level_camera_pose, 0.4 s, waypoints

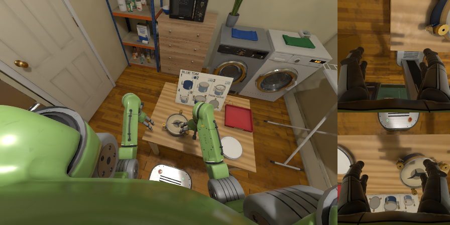R 154 675 253, 0 100 -1, -97 1 26, 126, tips 18 -74 147, 18 74 147, -18 74 147, -18 -74 147. L -180 701 323, 0 100 -1, 97 0 -26, 126, tips 18 74 147, 18 -74 147, -18 -74 147, -18 74 147. Base. Camera 1631, 0 86 51, 100 0 0
R539669313500600499403501526126t500500500i500500500m500500500r500500500 L455675331500600499597500474126t500500500i500500500m500500500r500500500 B500500500

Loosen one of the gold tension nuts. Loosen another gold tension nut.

R539669312500600500403500526126 L456675330500600500597500474126 B519525490
